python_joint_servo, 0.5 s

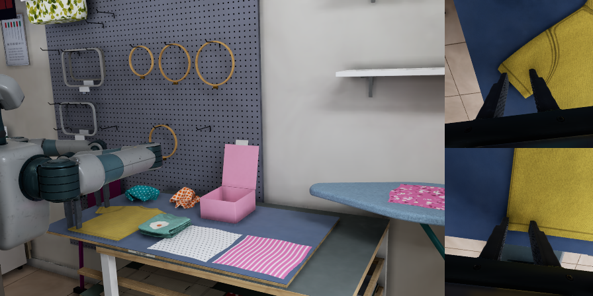R joints 88 2 -95 114 -95 86 -67, 410 103 35, 0 0 -100, -2 -100 0, 38. L joints 87 33 -91 94 87 -87 60, 641 166 41, 0 0 -100, -2 -100 0, 39. Torso joints 526. Base. Camera -768 -1228 657, 86 47 -20, 47 -88 -4
right.servo_j([1.528, 0.039, -1.658, 1.983, -1.652, 1.504, -1.176])
right.gripper.move(0.038)
left.servo_j([1.519, 0.575, -1.593, 1.645, 1.520, -1.521, 1.053])
left.gripper.move(0.039)
torso.move(0.526)
base.move(0.000, 0.000, 0.000)

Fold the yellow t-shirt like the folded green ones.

right.servo_j([1.523, 0.040, -1.664, 1.981, -1.660, 1.500, -1.177])
left.servo_j([1.504, 0.575, -1.597, 1.647, 1.505, -1.509, 1.055])
